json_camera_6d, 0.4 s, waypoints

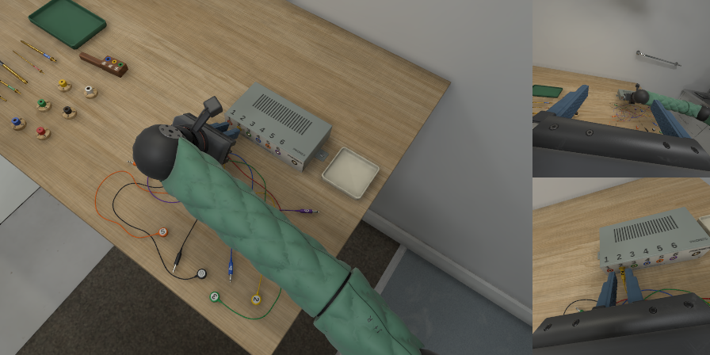R -76 -95 824, 43 -26 86, 82 51 -26, 16. L -511 -44 458, 76 -52 38, 65 65 -39, 110. Camera 734, 1 -47 -88
{"right": {"position": [-0.076, -0.095, 0.824], "rotation": [0.372, -0.819, -0.436, 0.821, 0.510, -0.257], "gripper": 0.016}, "left": {"position": [-0.511, -0.044, 0.458], "rotation": [0.046, -0.547, -0.836, 0.646, 0.655, -0.393], "gripper": 0.110}}

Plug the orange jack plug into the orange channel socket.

{"right": {"position": [-0.114, -0.084, 0.794], "rotation": [0.089, -0.918, -0.386, 0.992, 0.119, -0.053], "gripper": 0.021}, "left": {"position": [-0.510, -0.043, 0.457], "rotation": [0.046, -0.546, -0.836, 0.646, 0.655, -0.392], "gripper": 0.110}}
